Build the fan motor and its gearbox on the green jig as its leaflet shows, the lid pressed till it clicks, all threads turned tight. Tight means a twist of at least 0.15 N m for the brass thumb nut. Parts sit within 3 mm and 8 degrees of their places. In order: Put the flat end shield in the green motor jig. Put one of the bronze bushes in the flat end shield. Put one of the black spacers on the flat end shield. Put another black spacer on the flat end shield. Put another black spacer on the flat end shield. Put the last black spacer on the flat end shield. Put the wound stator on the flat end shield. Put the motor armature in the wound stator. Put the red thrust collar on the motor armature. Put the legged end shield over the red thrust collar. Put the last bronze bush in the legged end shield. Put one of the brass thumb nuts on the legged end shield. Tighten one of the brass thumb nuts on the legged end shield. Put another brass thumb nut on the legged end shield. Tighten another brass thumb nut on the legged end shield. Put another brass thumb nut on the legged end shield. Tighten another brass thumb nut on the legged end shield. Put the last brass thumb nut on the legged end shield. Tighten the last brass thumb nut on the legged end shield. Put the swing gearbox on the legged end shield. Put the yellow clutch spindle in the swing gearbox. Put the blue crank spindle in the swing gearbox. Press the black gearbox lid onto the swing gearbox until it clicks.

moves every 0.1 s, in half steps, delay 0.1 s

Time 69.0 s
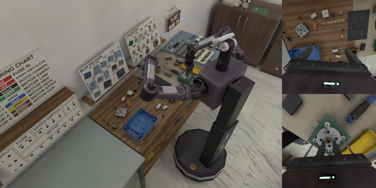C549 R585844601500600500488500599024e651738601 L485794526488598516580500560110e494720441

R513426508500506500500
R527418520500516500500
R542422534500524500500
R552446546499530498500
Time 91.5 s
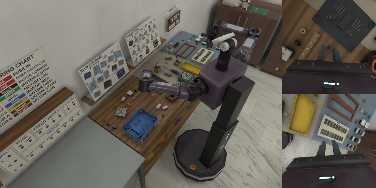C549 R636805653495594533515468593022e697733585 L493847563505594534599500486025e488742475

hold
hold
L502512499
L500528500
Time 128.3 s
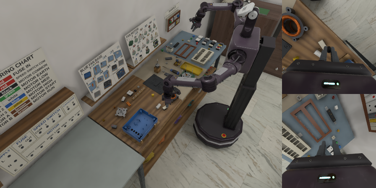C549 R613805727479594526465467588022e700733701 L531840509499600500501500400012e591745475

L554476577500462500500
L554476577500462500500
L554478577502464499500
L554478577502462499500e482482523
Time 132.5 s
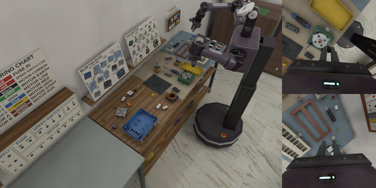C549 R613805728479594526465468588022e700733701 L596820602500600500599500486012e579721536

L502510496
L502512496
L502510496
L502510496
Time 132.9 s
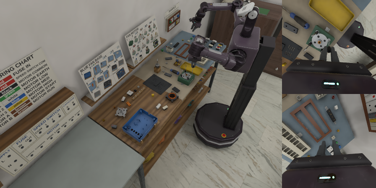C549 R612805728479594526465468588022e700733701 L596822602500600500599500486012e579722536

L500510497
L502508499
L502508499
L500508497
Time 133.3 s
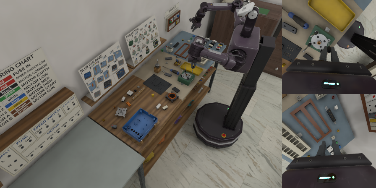C549 R612805728479594526465468588022e700733701 L596824602500600500599500486012e578724537

L500510497
L502510496
L503510498
L502510499
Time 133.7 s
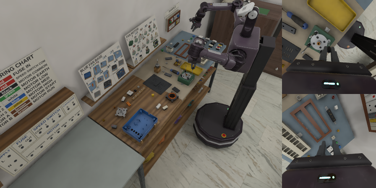C549 R612805728479594526465468588022e700733701 L596827602500600500599500486012e578725538

L500510497
hold
hold
hold
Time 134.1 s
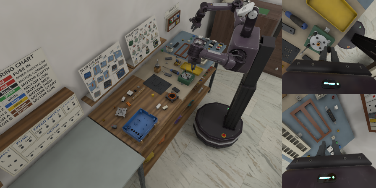C549 R612805728479594526465468588022e700733701 L596828602500600500599500486012e578726538

L500510497
L500524497
L502536499e499518516
L502544499e498522514
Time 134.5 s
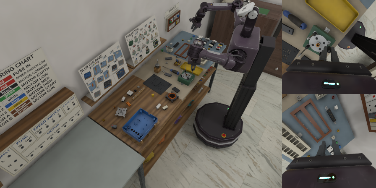C549 R612805728479594526465468588022e700733701 L596833602500600500599500486012e577729539

L500548497e496528512
L502546496e498528514
L502534496
L500524497
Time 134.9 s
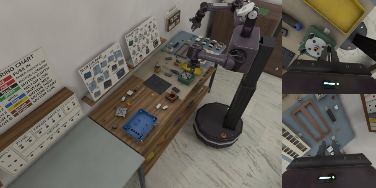C549 R612805728479594526465468588022e700733701 L596843602500600500599500486012e577734542

L502514499
L502508499
L500504497
hold
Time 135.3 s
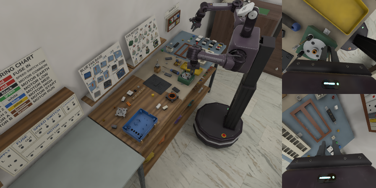C549 R613805728479594526465468588022e700733701 L596845602500600500599500486012e577736542

hold
L500500497500500500510
hold
hold
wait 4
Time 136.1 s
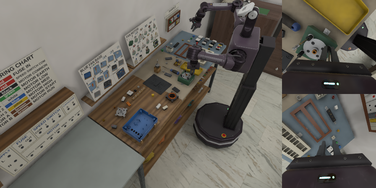C549 R613805728479594526465468588022e700733701 L596845602500600500599500486017e577736542

hold
L503490498
L503476498
L500454497
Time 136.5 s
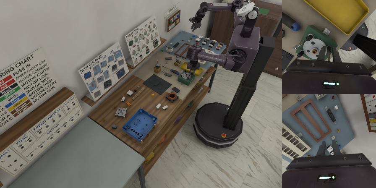C549 R612805728479594526465468588022e700733701 L596845602500600500599500486022e577736542

L498430494500502500500
L494412487500506500500e506444471
L486402480500512500500e510434459
L474406467500518500500
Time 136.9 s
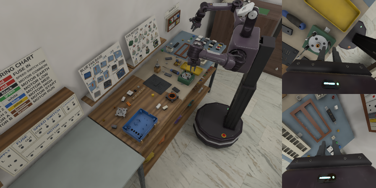C549 R612805728479594526465468588022e700733701 L595828601500600500599500483022e578723535

L461420449500524500500
L448446434500526500500
L437478422500526500500
L435506419500524500500e508498428
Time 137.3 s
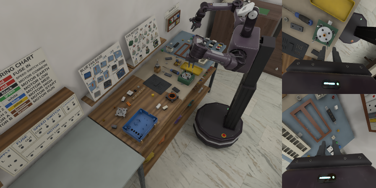C549 R613805728479594526465468588022e700733701 L585813589500600501594500466022e580716517

L435526419500524500500e508506438
L437536422500526500500
L440544425500526500500
L441548424498526501500e499542454
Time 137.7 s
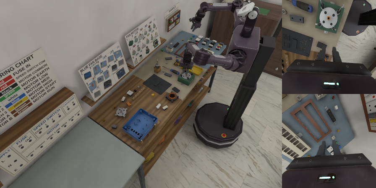C549 R612805728479594526465468588022e700733701 L570819573501600501586500448022e581720504

L440550422498526501500e500546456
L440550422500526500500e503546456
L440548425501524502500e504550458
L442546428500520503500e505546465
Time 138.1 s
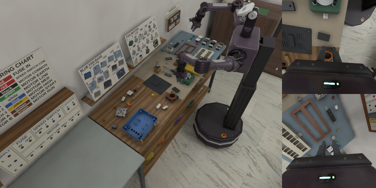C549 R612805728479594526465468588022e700733701 L556831556501600501574499433022e582730493

L447544432500516503500e504540475
L456542445500512500500e501538484
L471544462500506500500e496532498
L486540480e493520510
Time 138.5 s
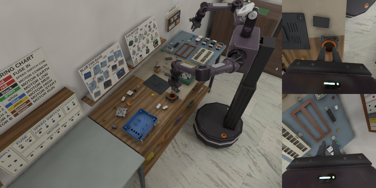C549 R612805727479594526465468588022e700733701 L545841543501600500566500425022e583738489

L497530492
L502518499
hold
hold
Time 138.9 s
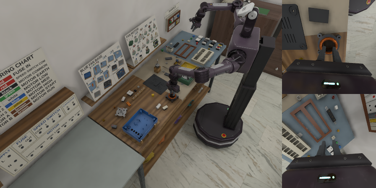C549 R612805727479594526465468588022e700733701 L544847542501600500566500425022e582740490

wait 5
L502498499500500500540
L502498499500500500540
L502498499500500500540
L502500499500500500540
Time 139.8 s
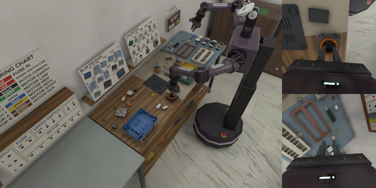C549 R612805727479594526465468588022e700733701 L544847542500600500566500425027e582740490

L502500499500500500540
L502500499500500500540
L502498499500500500538
hold
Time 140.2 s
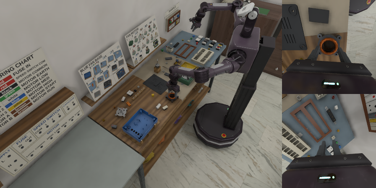C549 R612805727479594526465468588022e700733701 L544847542501600500566500425070e582740490

hold
hold
hold
hold
L502506499
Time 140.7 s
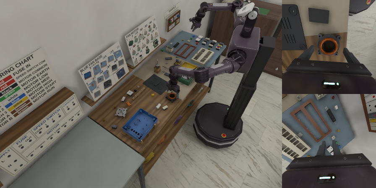C549 R612805727479594526465468588022e700733701 L544847542501600500566500425100e582740490

L502520499
L500532500
L500540500501502502500
L502536499
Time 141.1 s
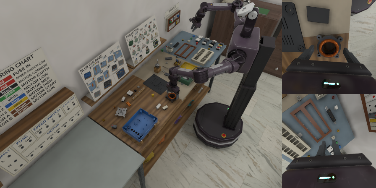C549 R612805727479594526465468588022e700733701 L544852543501600500566500425100e581742491

L502528499
L502516499
hold
hold
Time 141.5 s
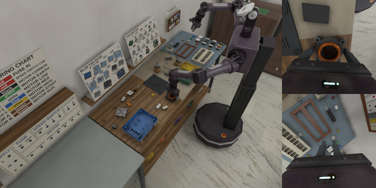C549 R612805727479594526465468588022e700733701 L544857543500600500565500424100e580745493

hold
L502500499500500500460
L502500499500500500460
L502498499500500500460
hold
L500498497500500500460
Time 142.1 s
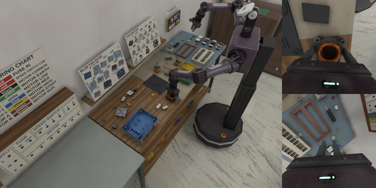C549 R612805727479594526465468588022e700733701 L544857543500600500565500424088e580745493

L500498497500500500490
L500492497500500500490
L502480499500500500490
L502454503
L506426513501498502500
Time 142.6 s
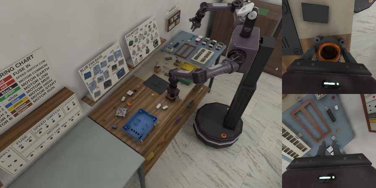C549 R612805727479594526465468588022e700733701 L544856542501600500565499424088e580745492

L521412527
L534416547500496500500
L544428565500494500500
L550440575500494500500
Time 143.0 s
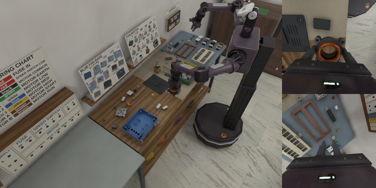C549 R612805727479594526465467588022e700733701 L550838552500600500568500427088e581738491

L553448578500492500500
L553450578500492500500
L553448575500492500500e483476556
L553448575500492500500e487456565
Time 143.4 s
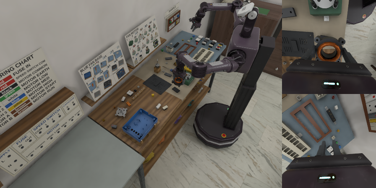C549 R612805728479594526465468588022e700733701 L562828569500600500572500431088e578734501

L553448575501494502500e491456567
L553450575501494502500e497454571
L553450575502492499500e499458572
L550448575502492499500e506456574
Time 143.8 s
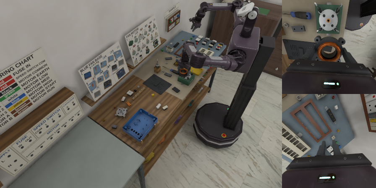C549 R612805728479594526465468588022e700733701 L574818586500600500576500435088e577724516

L548458571502494499500e510460573
L545472564500496500500e508476570
L535496546e502498555
L520522525e496514532
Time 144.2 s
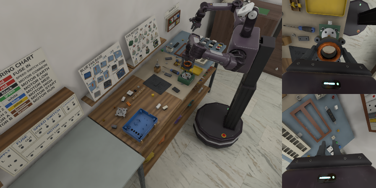C549 R613805728479594526465468588022e700733701 L583813599500600500578500438088e579719527

L507532507e495520521
L500524497e495516511
L501510494e497508507
L502498496501498502500e500502507
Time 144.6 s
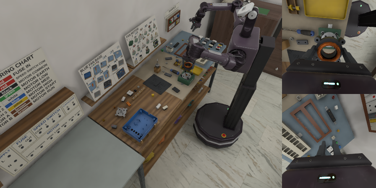C549 R612805727479594526465468588022e700733701 L584820601500600500578500438088e578722532

L503494498e501500504
Le501500504
hold
hold
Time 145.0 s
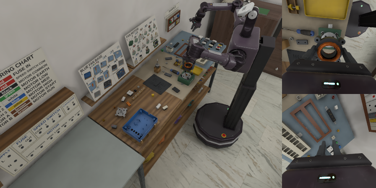C549 R612805728479594526465468588022e700733701 L584821601500600500579500439088e578723532

hold
L502492496
L502492496
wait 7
L502494496
L502500496500502500500
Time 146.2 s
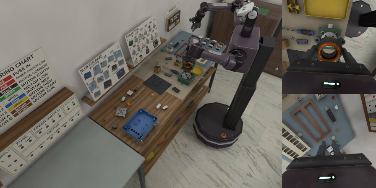C549 R612805728479594526465468588022e700733701 L584821601500600500579500439088e578723532

L502504496
L502504496
L502502496
L502502496
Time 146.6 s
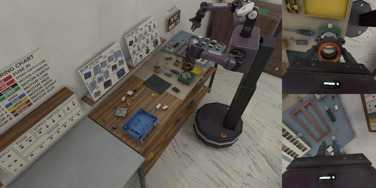C549 R612805728479594526465468588022e700733701 L584823601500600500578500438088e577724532

L503502498
L502502499
L500502497
L502502496
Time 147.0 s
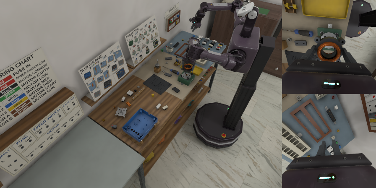C549 R612805728479594526465468588022e700733701 L584825601500600500578500438088e577725533

L502502496
L502504496
L502504499
L502504499
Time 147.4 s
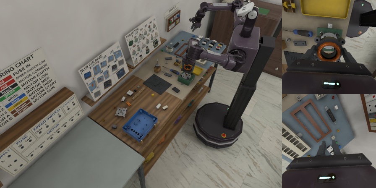C549 R612805728479594526465468588022e700733701 L584828600500600500578500438088e577727533

L500502497
L502502496
hold
hold
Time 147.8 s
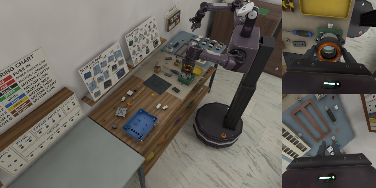C549 R612805728479594526465468588022e700733701 L584830601500600500578500438088e577728534

hold
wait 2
L503490498
hold
hold
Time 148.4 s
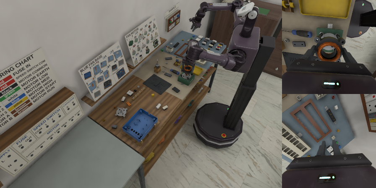C549 R612805728479594526465468588022e700733701 L584830601500600500578500438088e577728534

hold
L502504499
L500516497
L502528496e498516511
L503532498e499518516
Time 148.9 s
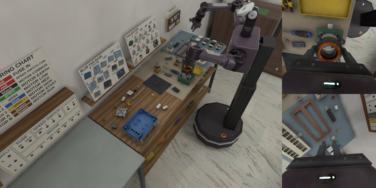C549 R612805728479594526465468588022e700733701 L584833601500600500578500438088e576730535

L503528498e500518517
L502516499e500512510
L502508496e500508507
L502502496e500506503
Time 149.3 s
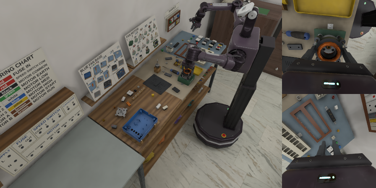C549 R612805728479594526465468588022e700733701 L584839601500600500578500438088e576733536

Le501502504
hold
hold
hold
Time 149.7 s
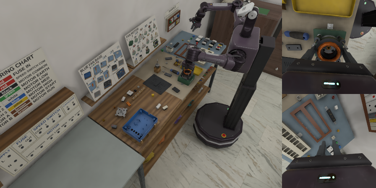C549 R612805728479594526465468588022e700733701 L584841601500600500578500438088e576733537

R500498486 L502498499500500500510
R496498471499502498500 L502498499500500500508
R491498450495510496500
R487498433491516494500
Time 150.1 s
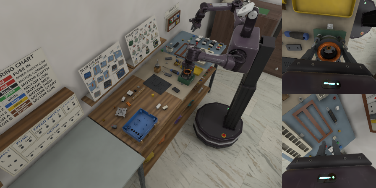C549 R611805722481595525467470589022e698732701 L584841601500600500578500438090e576734537

R487498426489522491500
R488498420486526490500 L501498494
R487498419484528492500e440472488 L501486494
R488498420483528493500e441472486 L502468496
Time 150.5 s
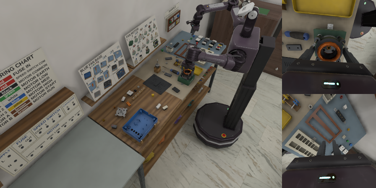C549 R608805705491598518483481597022e686726700 L584839601500600500578500438096e576733536

R486498422483528493500e444470483 L499444491
R488498420483528493500e448474483 L493426483
R487496426484526494500e455486485 L481420467
R487498430485522496500e462488485 L470424448
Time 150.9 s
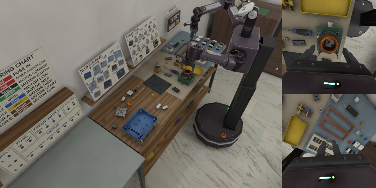C549 R604805691498600508501492600022e678722697 L583827598500600500578500438096e577727532

R489498439489516498500e470482485 L457438432
R490496448492510499500e474486487 L450456420
R494498460494506499500e479494491 L447468415
R496500473 L445472412
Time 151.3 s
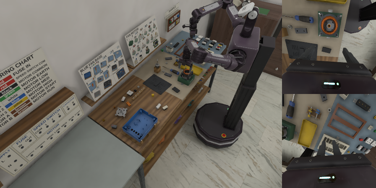C549 R601805678500600500512500599022e672719694 L571814581500600500578500438096e580719512

R498498487 L444474415
L446474413e522494441
L448474417e523492449
L452476422
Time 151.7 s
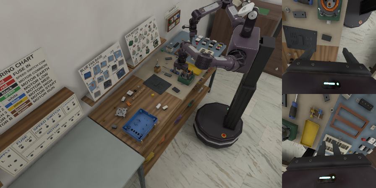C549 R601805677500600500513500599022e671718694 L559809565500600500578500438096e583718499

L458480434
L466484448
L478488462
L487492475
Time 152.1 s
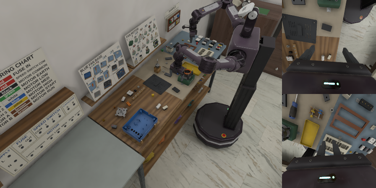C549 R601805677500600500513500599022e671718694 L550805551500600500578500438096e588718489

L495494489
hold
L503498500
hold
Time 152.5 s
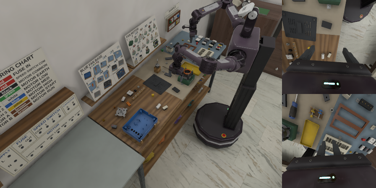C549 R601805677500600500512500599022e671718694 L549805550500600500578500438096e588719489

hold
hold
R503498500
L501500502
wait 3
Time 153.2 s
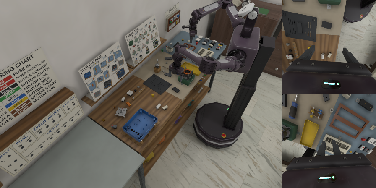C549 R601805677500600500512500599022e671718694 L549805550500600500578500438096e588719489

B500500501
B501503510
B503509527
B505515545
B505518556
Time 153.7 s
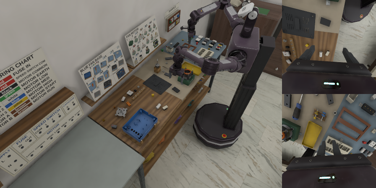C549 R591805668500600499505501600022e659718690 L549805538500600499583500444096e592718479

B505519559
R505498497 B505517554
B504513543
L507494507 B503508525
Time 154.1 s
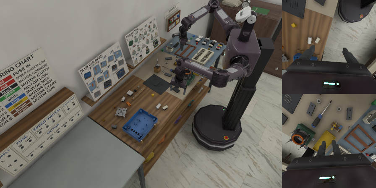C549 R571805643500600501489499599022e636719678 L550806508500600501591500458096e603719459

hold
hold
hold
hold
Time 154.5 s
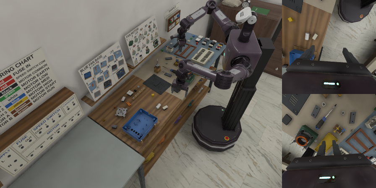C549 R570805643500600500488500599022e634719677 L551805507500600500591500459096e604718457

hold
R487500492 L502500496
R468502493
R441504490501500504500
